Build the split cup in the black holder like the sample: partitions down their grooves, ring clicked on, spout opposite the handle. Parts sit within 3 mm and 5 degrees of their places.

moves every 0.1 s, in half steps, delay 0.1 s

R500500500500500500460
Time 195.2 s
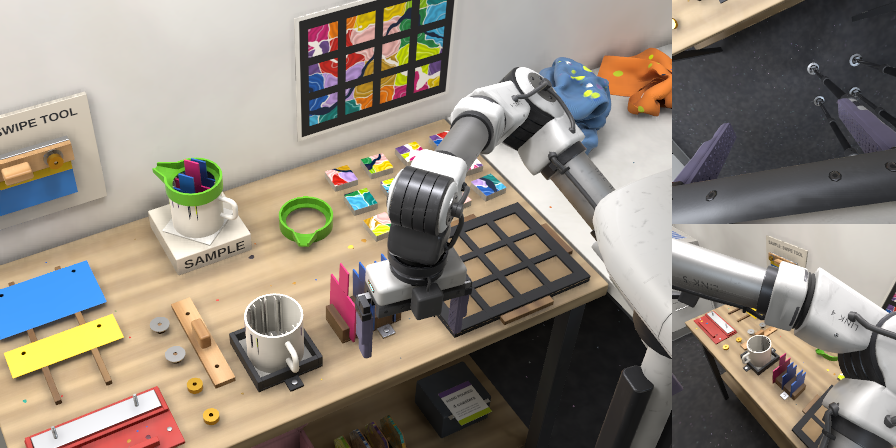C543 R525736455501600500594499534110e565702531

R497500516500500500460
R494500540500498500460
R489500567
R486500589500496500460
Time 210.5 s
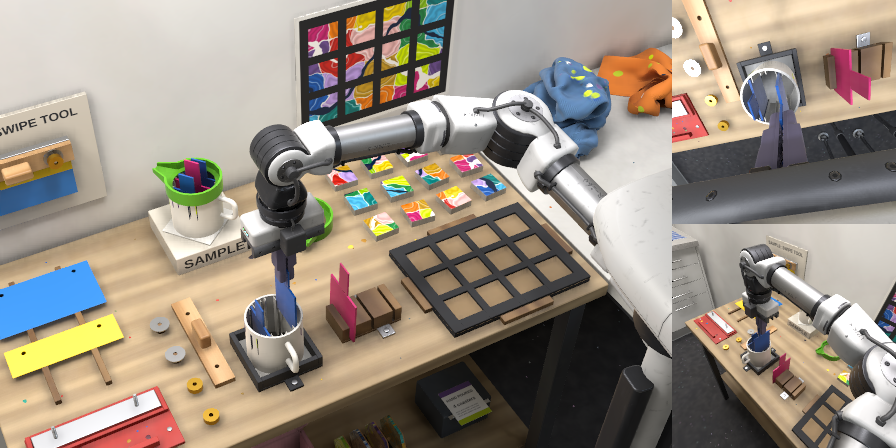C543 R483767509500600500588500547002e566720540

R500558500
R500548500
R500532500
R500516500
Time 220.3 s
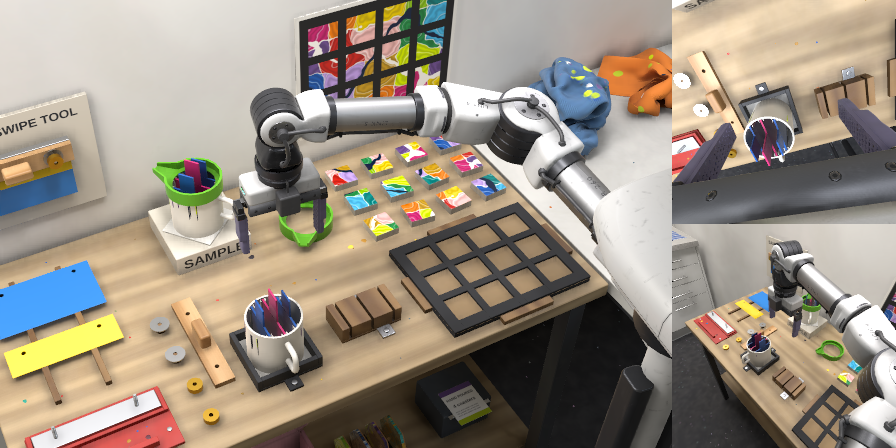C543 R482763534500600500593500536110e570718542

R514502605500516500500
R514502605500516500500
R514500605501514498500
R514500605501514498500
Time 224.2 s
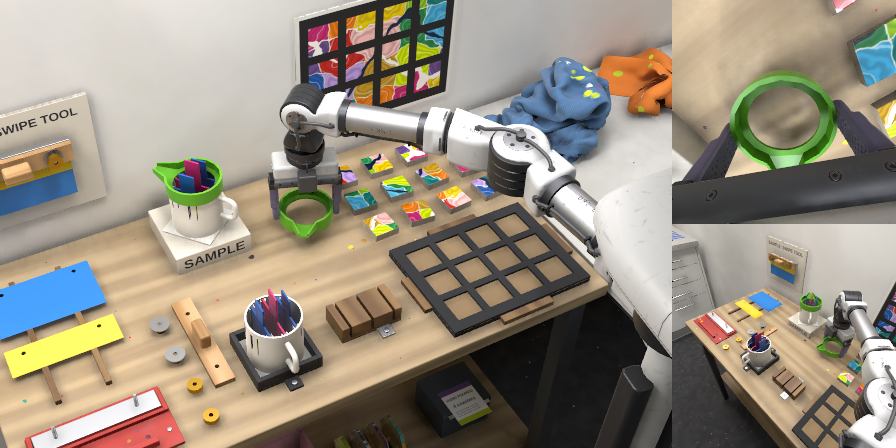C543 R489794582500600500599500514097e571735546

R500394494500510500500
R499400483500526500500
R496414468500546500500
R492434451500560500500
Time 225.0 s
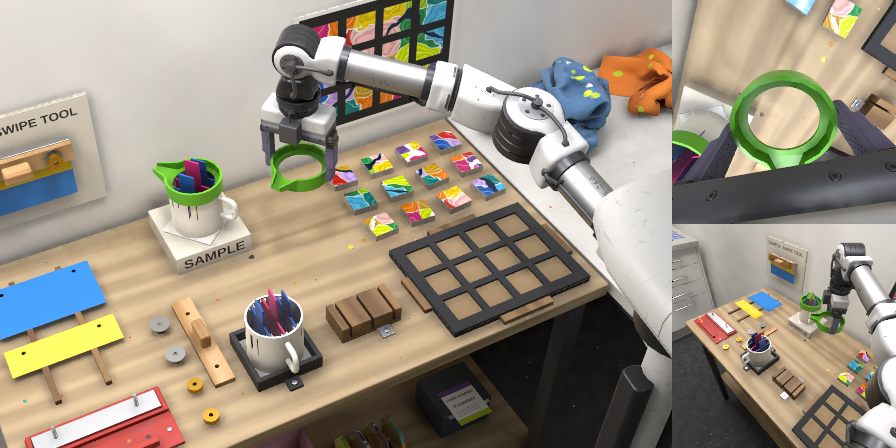C543 R487762567500600501588500453097e572718543

R490492433499566502500
R491496434499566502500
R493498435500566500500
R491500434500566500500
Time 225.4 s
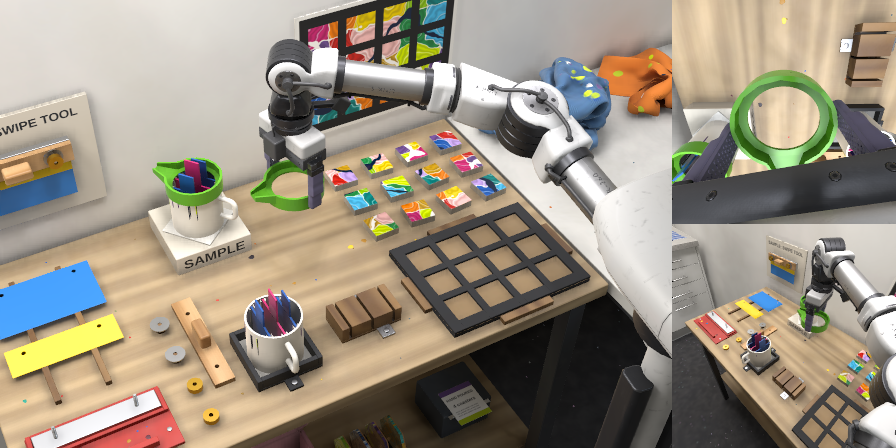C543 R485761554500600500560500420097e573716543

R490500433500564500500
R491498434500564500500
R491500434500566500500
R491500434499566502500
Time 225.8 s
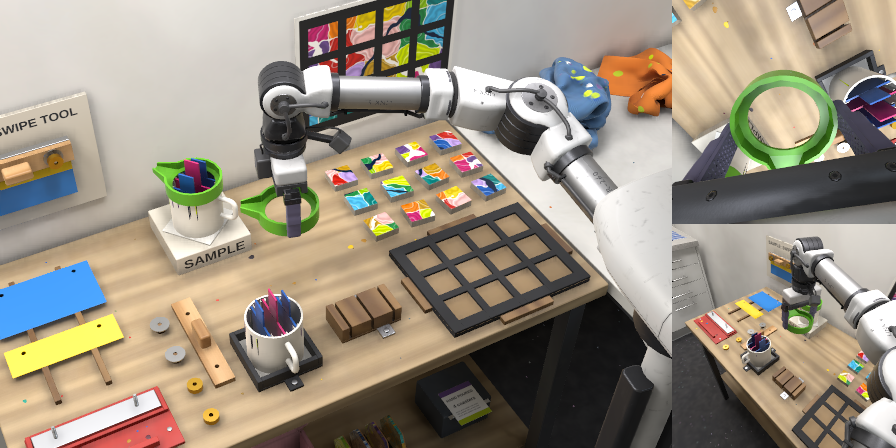C543 R483760539501600500515500401097e571713541

R490500433499566502500
R490498430500566500500
R491500426498566499500
R490502423497564500500
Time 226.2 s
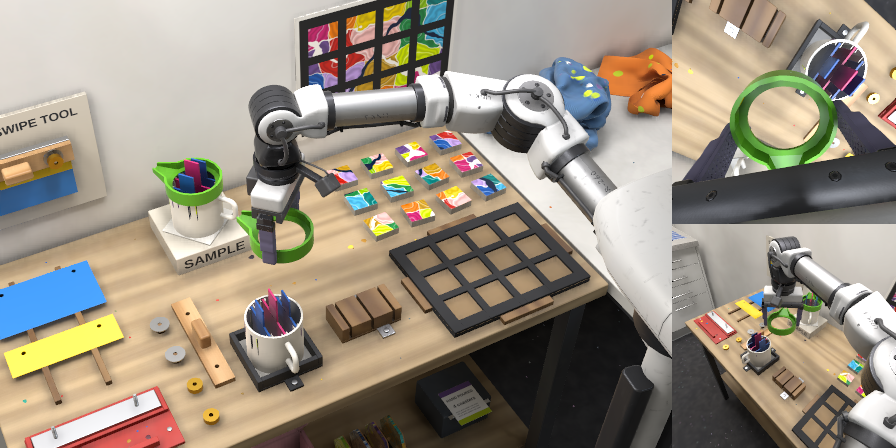C543 R481761522501600500460500408097e567709536

R490508423499564502500e476504485
R490516435500554500500e478516489
R493526459500538500500
R497524482500522500500
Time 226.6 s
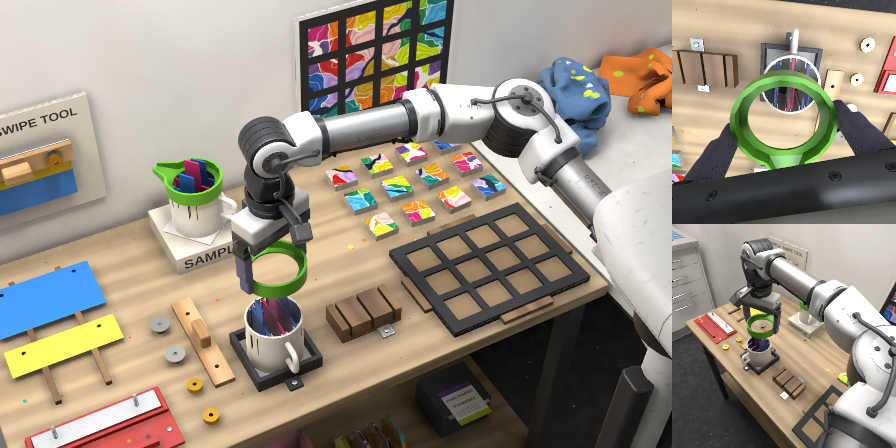C543 R479763507500600499426500433097e563711534

hold
R500502500
hold
hold
R499522502
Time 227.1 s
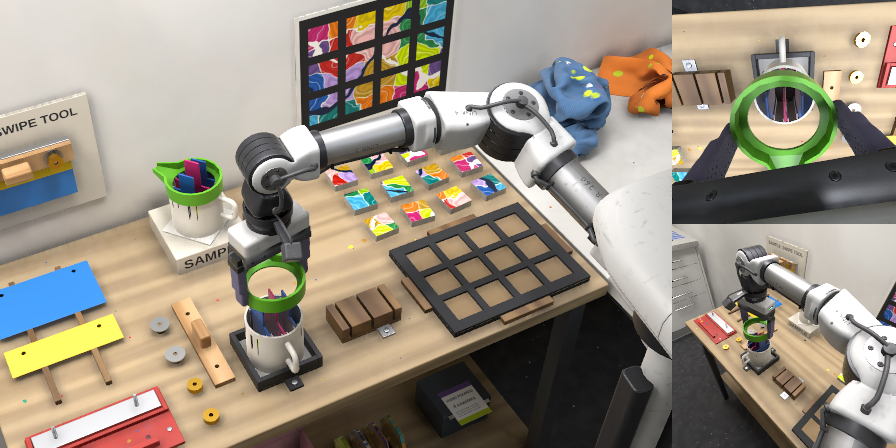C543 R478766506500600499422500438097e563711534

R497546500500502500500
R498560499
R500560500
R500548500499500502500
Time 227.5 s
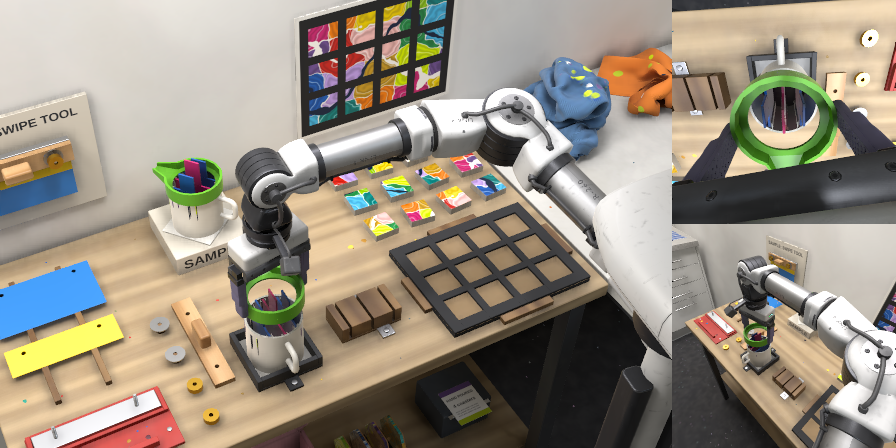C543 R478774506501600499421500439097e562715535

R500534500
R502524501
R500520500
R500522500
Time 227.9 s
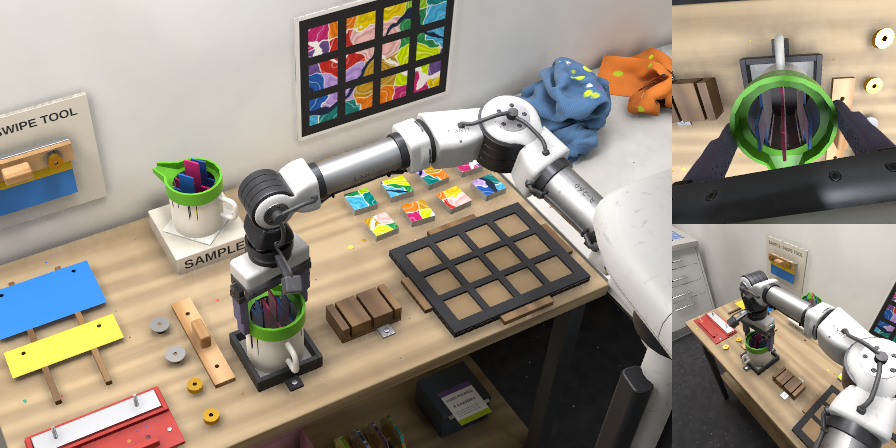C543 R478783506500600498421499439097e562719536

R500528500
R500538500
R500546500
R500546500
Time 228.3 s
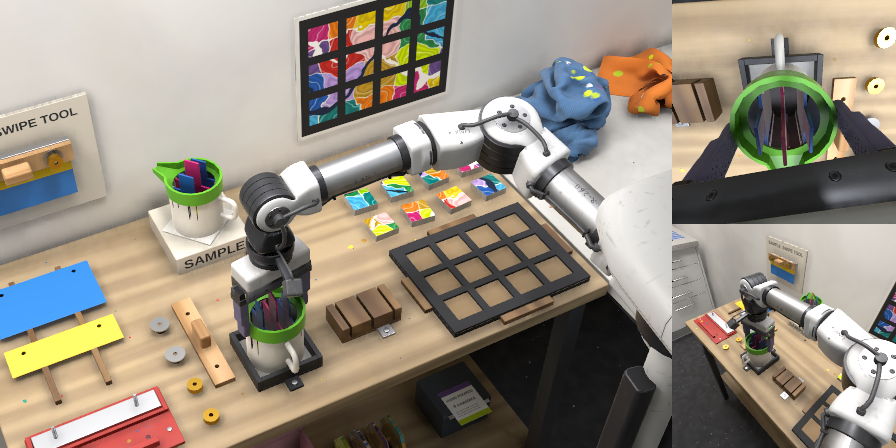C543 R478783506500600499421499439097e562719536

R500544500
R500534500
R500520500
R500508500
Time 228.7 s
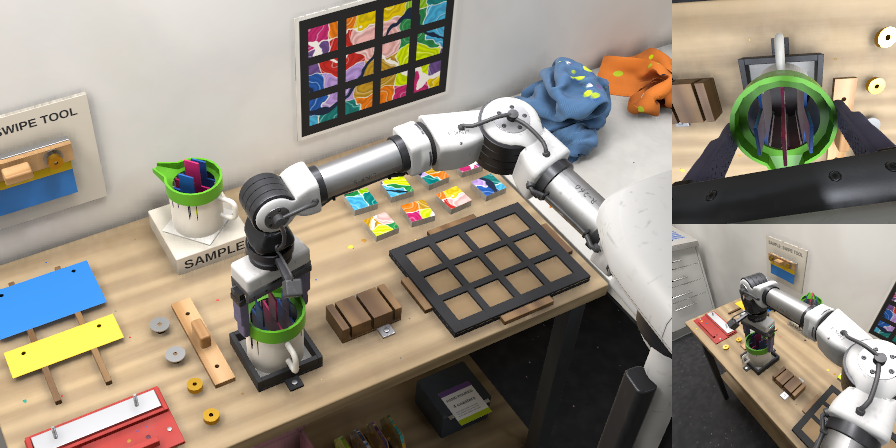C543 R478783506500600499421499439097e562719536

R500498500
R500496500
hold
hold
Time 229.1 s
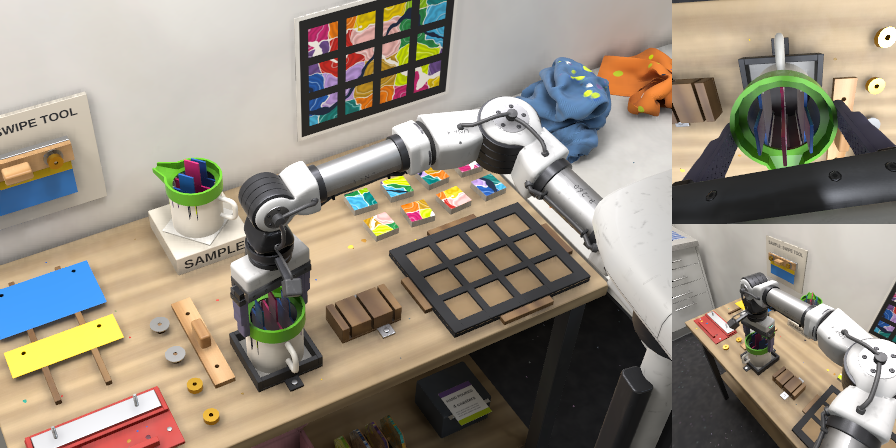C543 R478783506500600499421499439097e562719536

R500498497
R500502497
hold
hold
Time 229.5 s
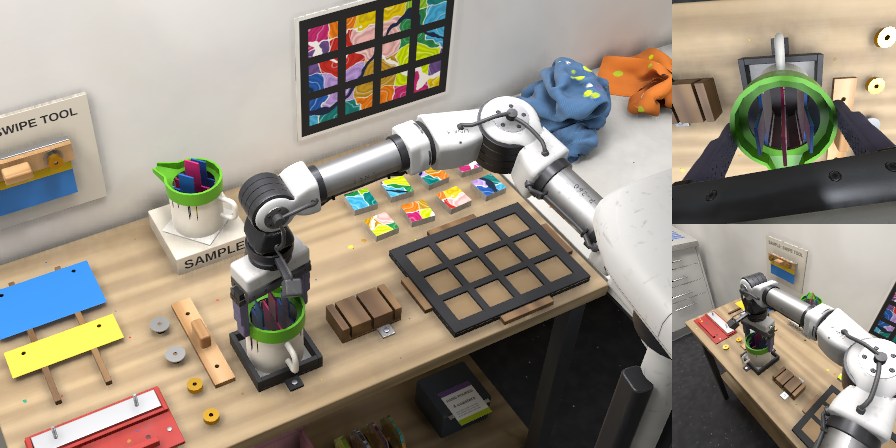C543 R478783506500600499421499439097e562719536

R500500500498500499513
hold
hold
hold
hold
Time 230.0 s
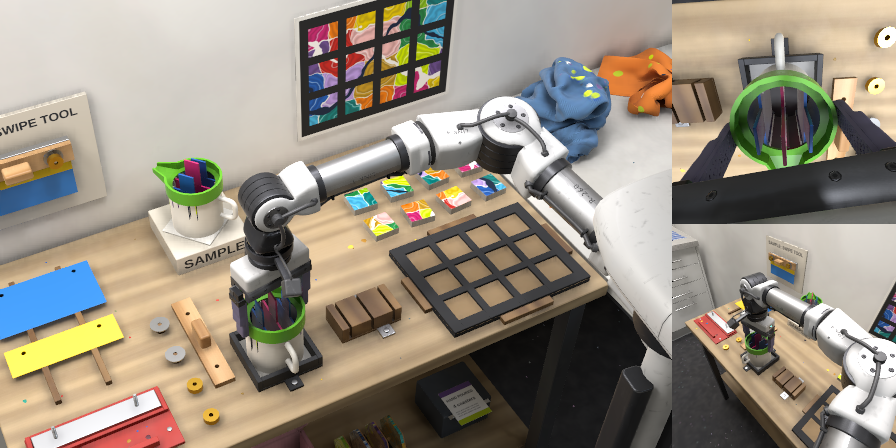C543 R478783506500600499421499439107e562719536

R500502500500500500500
R500498500
R500482500
R500460500
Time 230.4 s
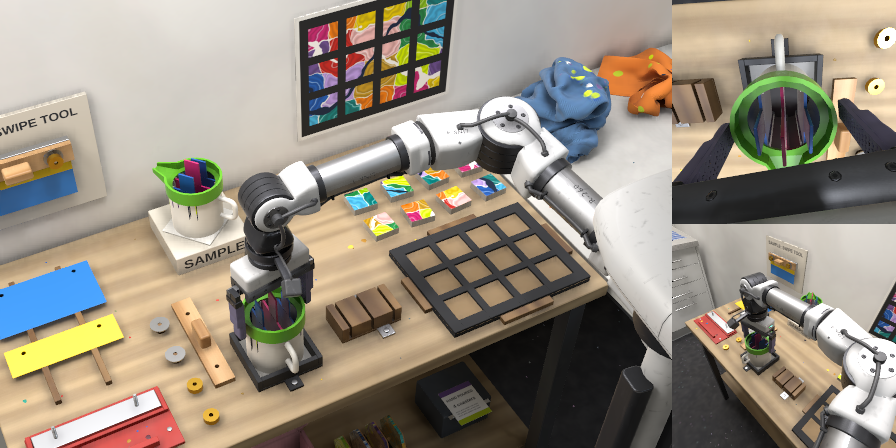C543 R478783506500600499421499439110e562719536

R500438500
R502424501
R500420500
R500426500
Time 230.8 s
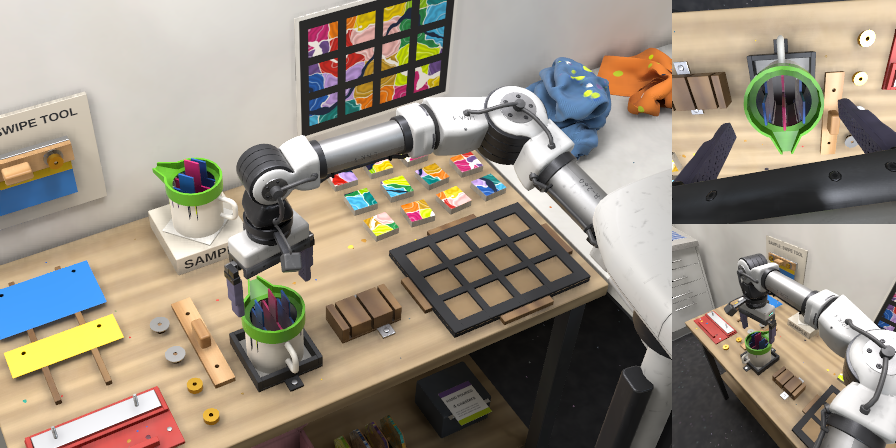C543 R478766506500600499421499439110e563711534

R500446500
R500464500
R500484500
R500494500
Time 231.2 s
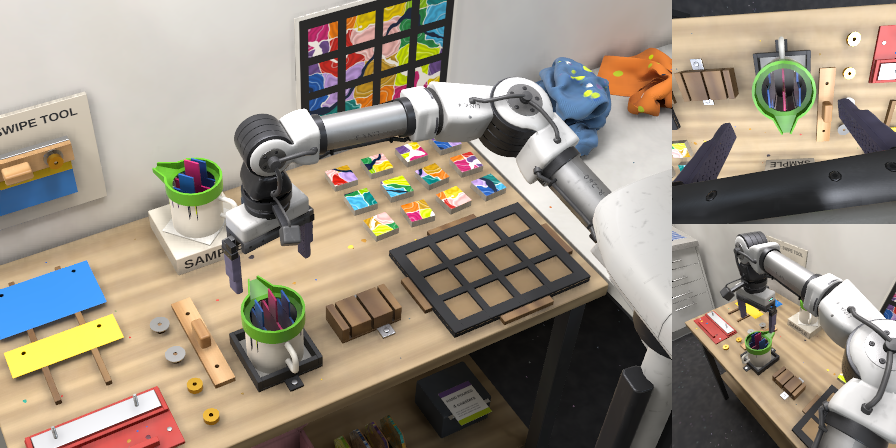C543 R478758506500600499421499439110e563707532

hold
hold
hold
hold
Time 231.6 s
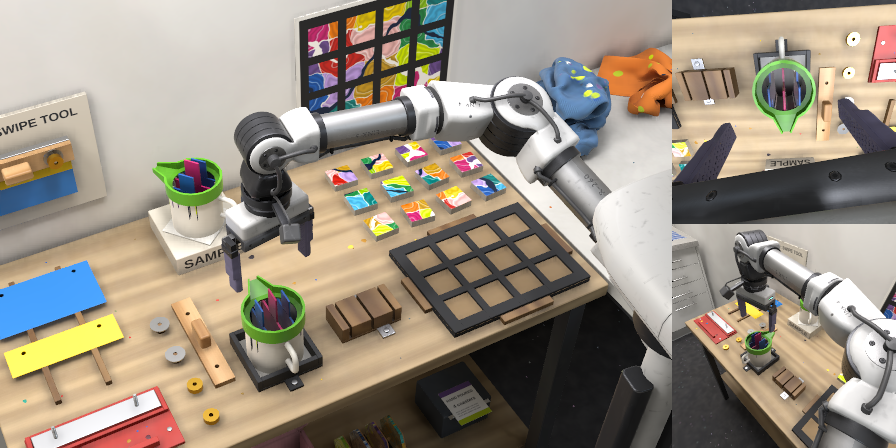C543 R478757506500600499421499439110e563707532

hold
hold
hold
hold
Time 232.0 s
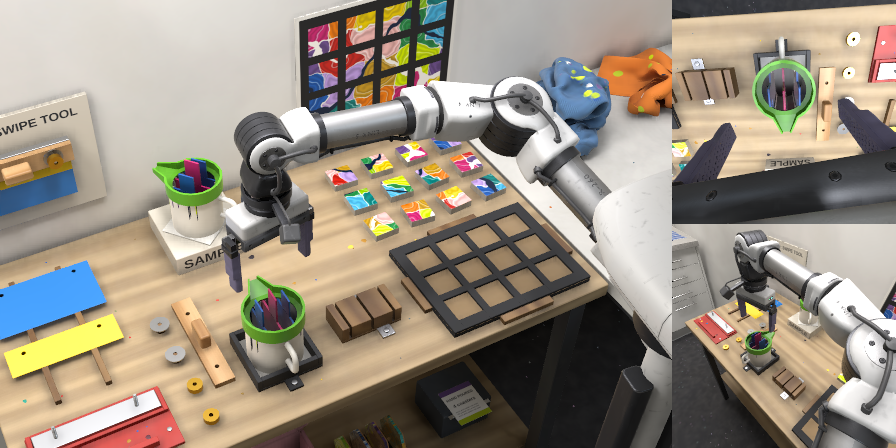C543 R478757506500600499421499439110e563707532

done
